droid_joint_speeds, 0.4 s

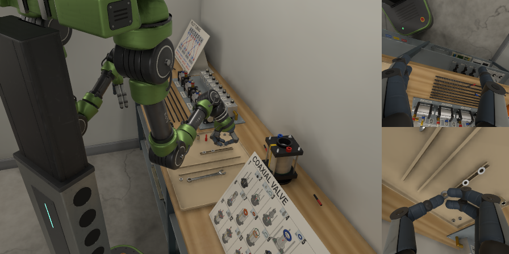R joints -12 8 93 -40 -92 -97, 549 -199 922, 10 1 -100, -26 97 -1, 3, tips 0 -11 129, 12 12 131, -12 7 130. L joints 7 -6 131 -34 -99 -135, 414 321 1040, 0 0 -100, 42 91 0, 126, tips 0 75 145, 12 -74 147, -12 -74 147. Torso joints 735. Base. Camera -461 -785 1780, 66 51 -55, 61 -79 1

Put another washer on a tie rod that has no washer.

[0.06, -0.19, 0.27, 0.06, -0.20, 0.85, 1.00, 0.000, 0.000, 0.000, 0.000, 0.000, 0.000, 0.000, 0.000, 0.000, 0.00, 0.00, 0.00, 0.00, 0.00, 0.00, 0.00, 0.000, 0.000, 0.000, 0.000, 0.000, 0.000, 0.000, 0.000, 0.000, 0.000, 0.000, 0.000, 0.000]
